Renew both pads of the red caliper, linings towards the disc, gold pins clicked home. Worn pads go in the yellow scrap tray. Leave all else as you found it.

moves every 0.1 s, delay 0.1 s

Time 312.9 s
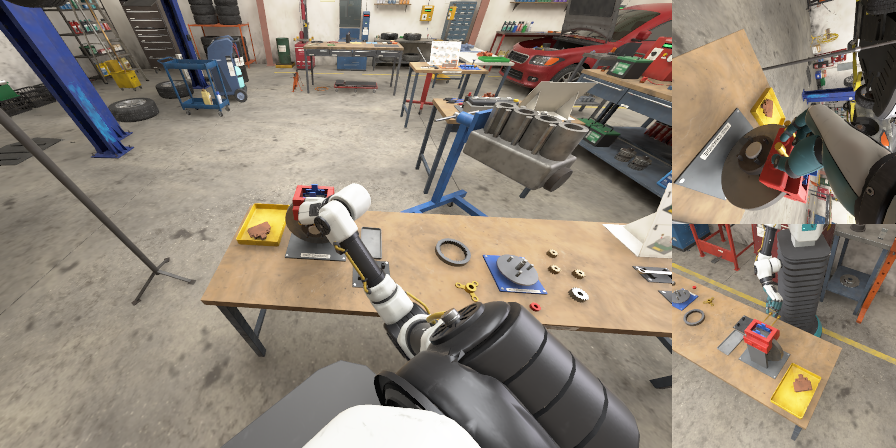C545 R483623376504582558400500507013t515527625i515566626m506544574r490540566l479539560e540628295 E465544

Ri501493500
Rt500506500i500494500
Rt500504500i500494500
Rt501507498i501493498r500500499
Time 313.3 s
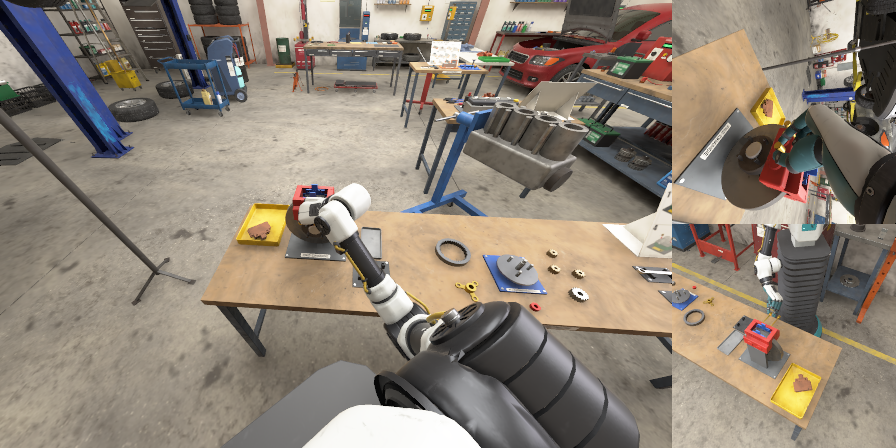C545 R483623376504582558400500507003t515533625i516559626m506544574r490540566l479539560e540628295 E465544

Rt501517493i503483493m500500497r500500497l500500498
Rt503527488i505475487l501500497
Rt503529487i505473486m500500497r500500497
R499497498499500501500i505473487m500500497r500500497l501501497
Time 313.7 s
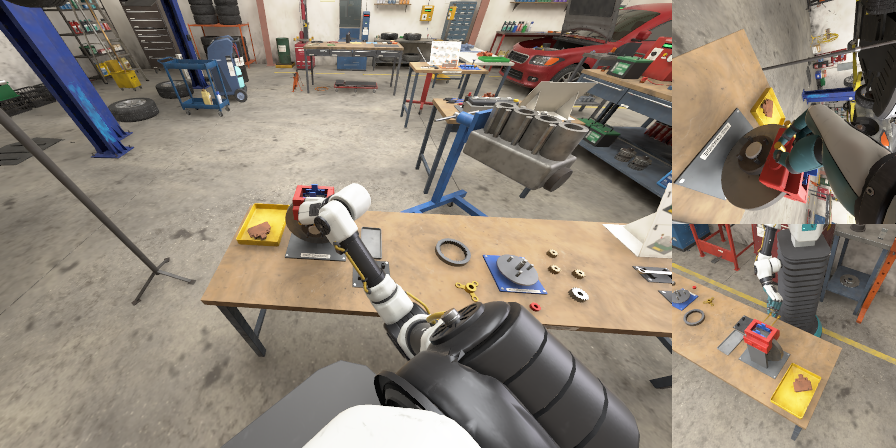C545 R483623376504582558400500507001t515535624i516558625m506544572r490540564l479539558e540627295 E465544

R499495499497500501500m500500497r500500497
R500494500495500500500m500500497r500500497l501500498
R500493503494500500500i505472486m500500497r500500497l500500498
R500494507495500500500
